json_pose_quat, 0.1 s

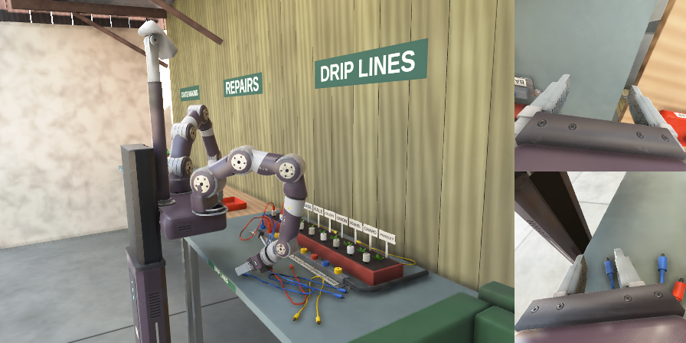R 169 -223 36, -39 75 -54, 89 45 -2, 47. L 323 433 155, 0 0 -100, 0 100 0, 94. Base. Camera -391 -1460 636, 45 88 -17, 89 -46 -4
{"right": {"position": [0.169, -0.223, 0.036], "rotation": [0.412, -0.463, -0.746, -0.244], "gripper": 0.047}, "left": {"position": [0.323, 0.433, 0.155], "rotation": [0.001, 0.000, -1.000, 0.001], "gripper": 0.094}, "base": [0.000, 0.000, 0.000]}

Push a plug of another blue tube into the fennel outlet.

{"right": {"position": [0.179, -0.222, 0.026], "rotation": [0.416, -0.453, -0.751, -0.238], "gripper": 0.025}, "left": {"position": [0.323, 0.433, 0.156], "rotation": [0.001, 0.000, -1.000, 0.000]}}
